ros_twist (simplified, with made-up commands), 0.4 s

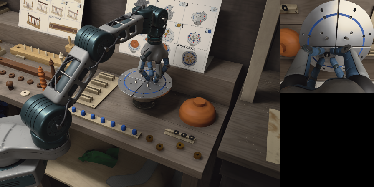R 641 202 130, 0 0 -100, -3 100 0, 30, tips 0 -24 157, 24 0 157, 0 25 157, -25 0 157. Base. Camera 306 -744 786, 22 77 -60, 96 -28 0

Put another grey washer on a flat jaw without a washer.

twist: {linear: {x: 0.001, y: -0.018, z: 0.046}, angular: {x: 0.01, y: -0.01, z: 0.01}}
gripper: {position: 0.031}
thumb: {thumb_x: 0.000, thumb_y: 0.000, thumb_z: 0.000}
index: {index_x: 0.000, index_y: 0.000, index_z: 0.000}
middle: {middle_x: 0.000, middle_y: 0.000, middle_z: 0.000}
ring: {ring_x: 0.000, ring_y: 0.000, ring_z: 0.000}
cmd_vel: {linear: {x: 0.000, y: 0.000}, angular: {z: 0.000}}
